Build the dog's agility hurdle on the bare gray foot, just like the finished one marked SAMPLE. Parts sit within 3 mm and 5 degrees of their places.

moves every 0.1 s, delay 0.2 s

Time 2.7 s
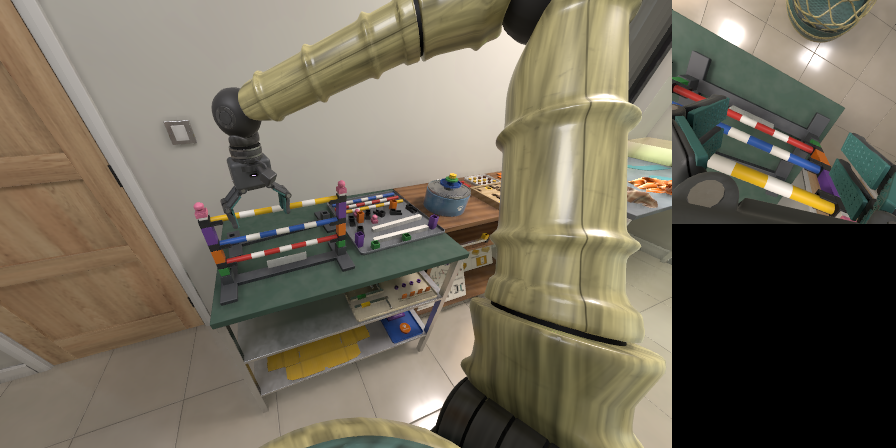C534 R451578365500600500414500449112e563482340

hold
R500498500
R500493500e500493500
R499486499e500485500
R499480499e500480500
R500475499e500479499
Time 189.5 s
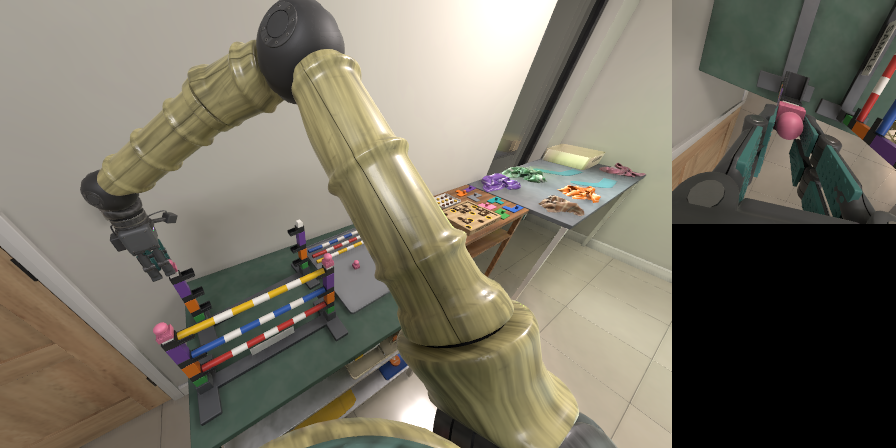C534 R381613353500600500561500421026e487499342

R500506500
R501509500
R501512500499501500500
R500514500
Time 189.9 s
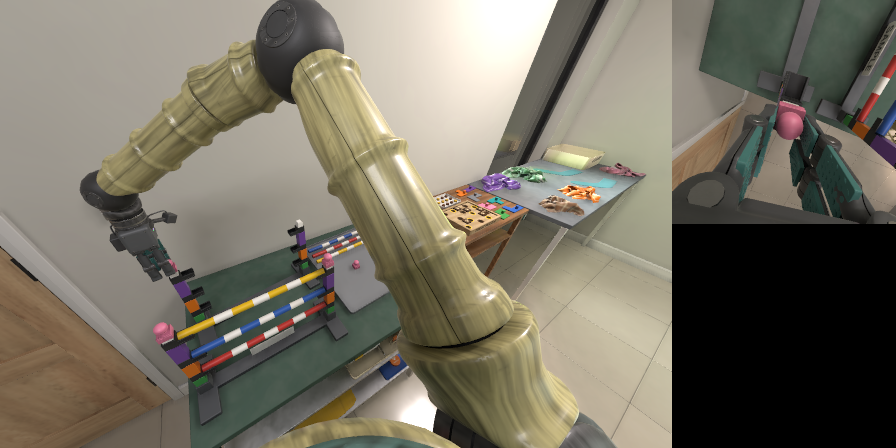C534 R380613353500600501561500421026e487499342

R500514500
R500514500
hold
hold
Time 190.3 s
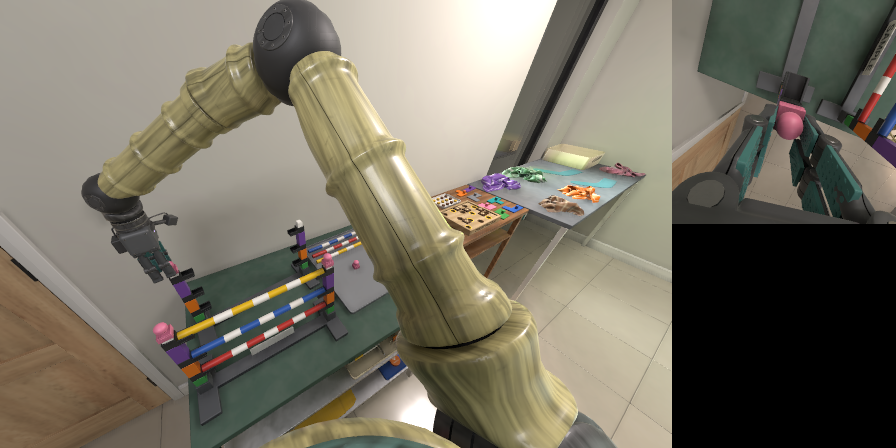C534 R380614353500600501560500420026e486500342

hold
R500506501
R501501500499500501513
R501500500
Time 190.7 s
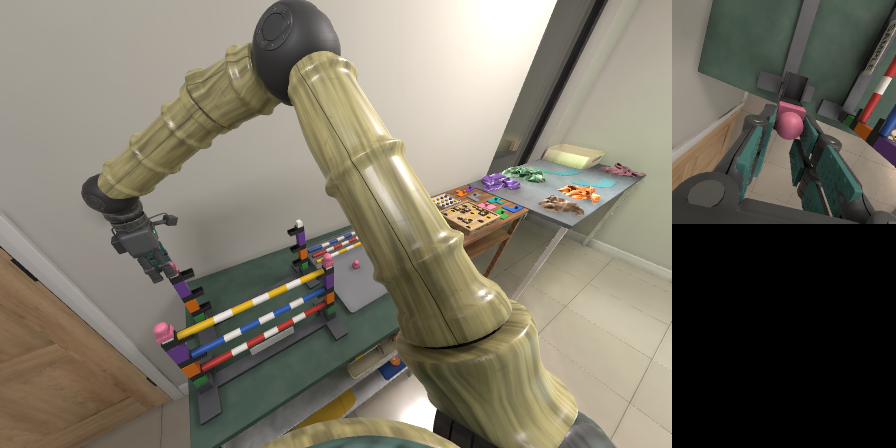C534 R380614353500600501560501420026e486500342

hold
hold
hold
hold
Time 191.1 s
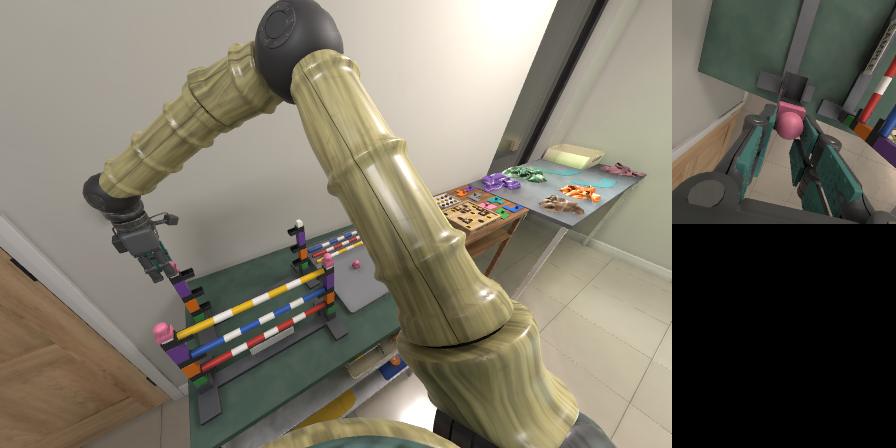C534 R381614353499600500560501420026e487499341

R500498500
R500490500e504499502
R500481500500500499500
R500474500501500498500
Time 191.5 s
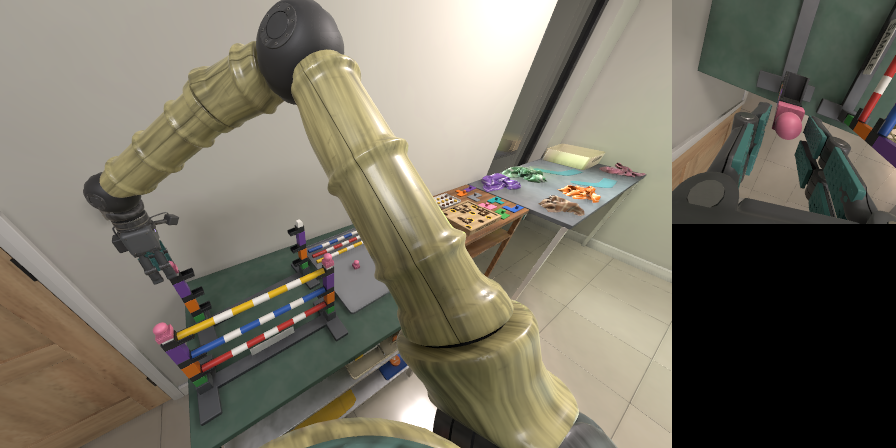C534 R381613353499600500560500420039e487499342

R501472500503500496461
R502480500506500491500
R502491502509500488500
R501497502509500488500
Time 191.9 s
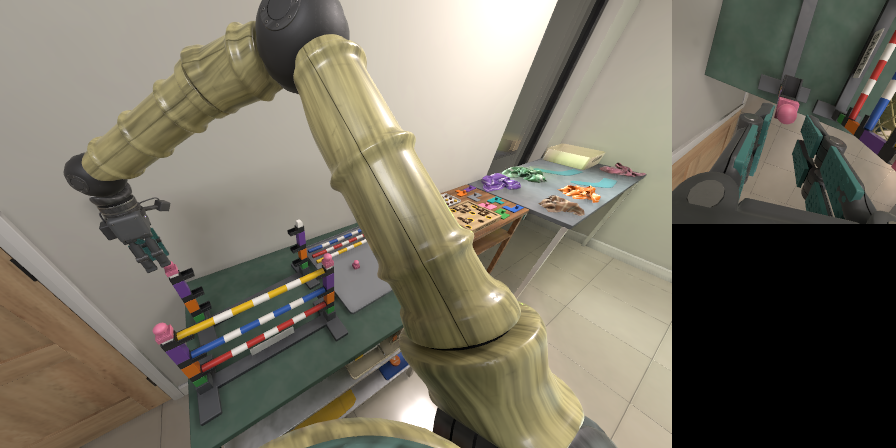C534 R381603354504600503560500420023e488496339

R502500501508500489500
R502499502507500491500
R502500501505499494500
hold
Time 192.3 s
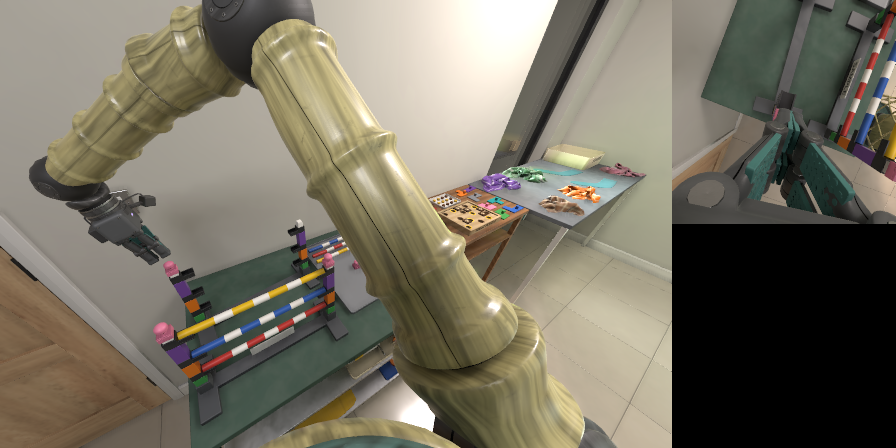C534 R382601354521597515560500420000e479494329

hold
hold
hold
R499505499
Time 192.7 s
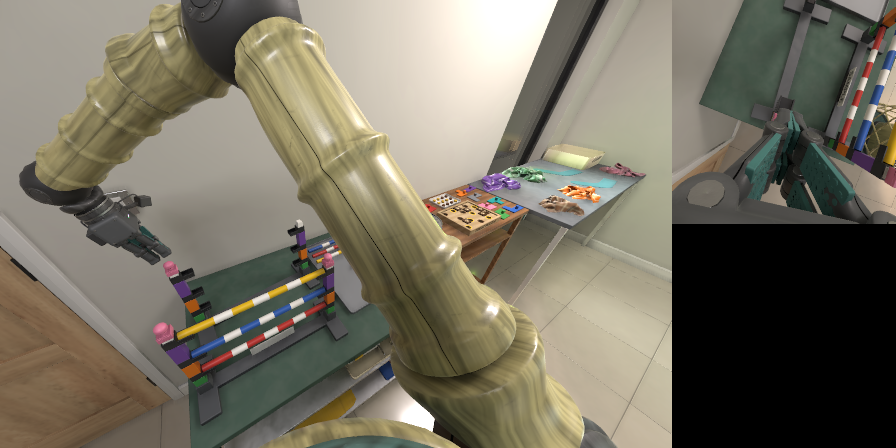C534 R382601355524595519561500421000e476494325

R500510499
R500513500
R500512500e497507505
R500513500
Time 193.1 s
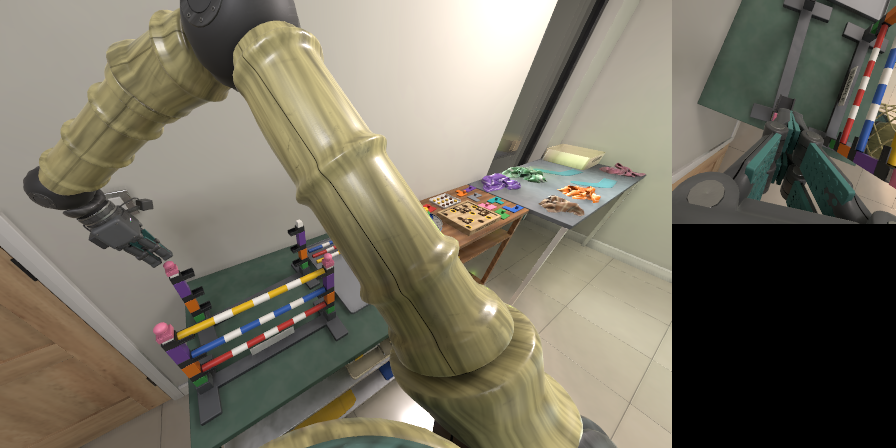C534 R382604354524595518561500421000e475494326

R500513500
R500516500
R500520500
hold
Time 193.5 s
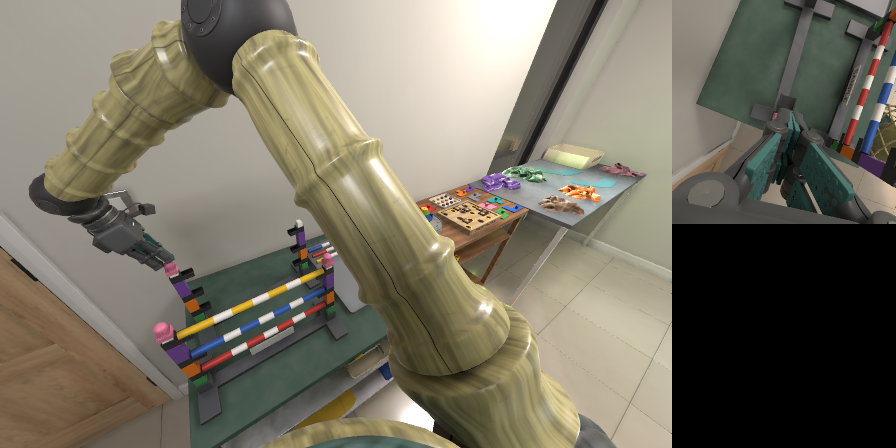C534 R382607355524595519561501421000e473496327

R501520501
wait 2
R501523501
R501525501
hold
